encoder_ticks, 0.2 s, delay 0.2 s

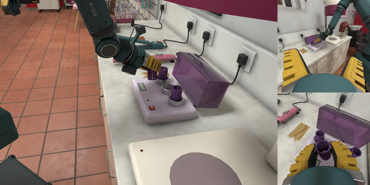R joints 14 24 -10 126 16 -36 136, 561 -403 993, 75 -36 -56, -23 -93 28, 32. L joints 12 22 -1 120 67 78 27, 460 98 1142, 2 -100 -7, -98 -1 -18, 87. Torso joints 114. Camera -20 -707 1304, 72 43 -54, 53 -85 3
2207,2325,1936,3478,2232,1640,3597,32,2180,2296,2031,3416,2805,2939,2358,87,114

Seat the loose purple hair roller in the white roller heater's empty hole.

2260,2347,1977,3451,2262,1571,3750,27,2180,2296,2031,3416,2805,2939,2358,87,114
